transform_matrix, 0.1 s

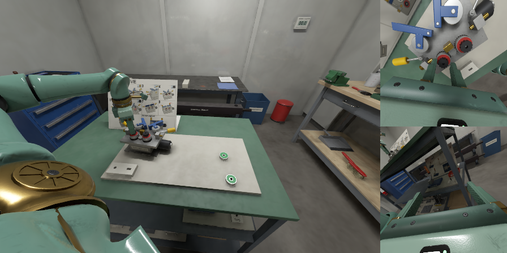R 305 -259 666, 60 79 -7, 76 -60 -26, 110. L 339 548 981, 0 0 -100, -43 -90 0, 33. Base. Head 40 36. Camera 159 56 1325, 62 52 -59, 64 -77 0
right matrix: 0.252 0.757 0.603 0.305 -0.104 -0.598 0.794 -0.259 0.962 -0.263 -0.072 0.666; gripper: 0.110
left matrix: 0.903 -0.429 0.001 0.339 -0.429 -0.903 0.002 0.548 0.000 -0.002 -1.000 0.981; gripper: 0.033
base: 0.000 0.000 0.000
head: 0.699 0.629

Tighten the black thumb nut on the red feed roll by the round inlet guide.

left matrix: 0.999 0.045 0.001 0.340 0.045 -0.999 0.007 0.548 0.002 -0.007 -1.000 0.981
head: 0.697 0.629
